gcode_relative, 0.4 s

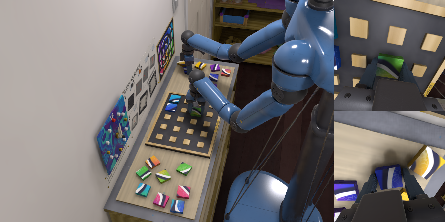R 595 -437 23, 1 0 -100, 41 -91 0, 60. L 462 -102 35, 0 0 -100, -100 -1 0, 50. Base. Camera 162 1114 1299, 25 -66 -71, -95 -30 -6

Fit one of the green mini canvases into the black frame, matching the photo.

T1 G91 G1 X0.2 Y-0.1 Z-0.3 A0.0 B0.0 C0.0 S46.5
T2 G91 G1 X-0.3 Y0.9 Z-1.0 A0.0 B0.0 C-0.5 S65.5
